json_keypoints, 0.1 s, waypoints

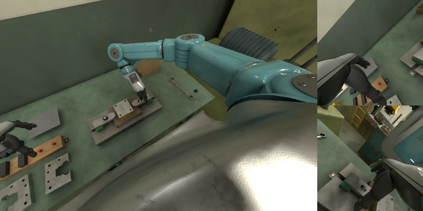R 430 -144 980, 1 1 -100, -100 0 -1, 70, tips 15 -10 123, 17 105 124, 6 44 81. L 424 294 1051, 0 0 -100, -100 0 0, 96, tips 15 12 123, 21 -106 124, 4 -106 125. Base. Head -34 59. Camera 96 -37 1442, 42 -28 -86, -55 -83 0
{"right": {"points": [428.6, -144.9, 1099.6, 474.9, -143.8, 980.1, 385.1, -143.9, 979.0], "thumb": [15.4, -10.2, 123.5], "index": [16.6, 105.1, 123.9], "middle": [5.9, 44.0, 80.8]}, "left": {"points": [423.7, 294.3, 1171.1, 365.7, 294.3, 1051.1, 481.7, 294.3, 1051.1], "thumb": [15.1, 12.0, 123.1], "index": [21.2, -105.7, 124.2], "middle": [4.1, -106.2, 125.3]}, "base": [0.0, 0.0, 0.000], "head": [-0.587, 1.036]}

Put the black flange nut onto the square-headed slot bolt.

{"right": {"points": [428.4, -144.9, 1099.6, 476.0, -143.7, 980.1, 383.6, -143.9, 979.0], "thumb": [15.3, -11.6, 123.2], "index": [16.3, 105.4, 123.6], "middle": [5.8, 43.3, 74.3]}, "left": {"points": [423.4, 294.6, 1171.6, 365.4, 294.6, 1051.6, 481.4, 294.6, 1051.6]}, "base": [-0.2, 0.0, 0.000], "head": [-0.582, 1.033]}
